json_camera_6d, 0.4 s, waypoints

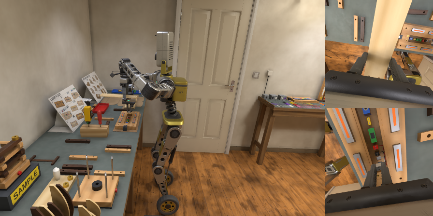R -294 25 1758, -5 93 36, -100 -4 -3, 13. L -247 -89 1336, -5 94 35, 6 -34 94, 57. Base. Camera 742, 5 -93 -35
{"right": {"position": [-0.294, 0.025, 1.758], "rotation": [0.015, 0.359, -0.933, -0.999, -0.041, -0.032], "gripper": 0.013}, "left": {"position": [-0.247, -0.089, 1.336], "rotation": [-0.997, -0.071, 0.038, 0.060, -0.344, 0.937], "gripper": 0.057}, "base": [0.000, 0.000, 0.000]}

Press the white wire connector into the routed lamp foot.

{"right": {"position": [-0.296, 0.058, 1.771], "rotation": [0.017, 0.355, -0.935, -0.999, -0.042, -0.034], "gripper": 0.007}, "left": {"position": [-0.247, -0.089, 1.336], "rotation": [-0.997, -0.071, 0.037, 0.060, -0.344, 0.937], "gripper": 0.046}, "base": [0.000, 0.000, 0.000]}
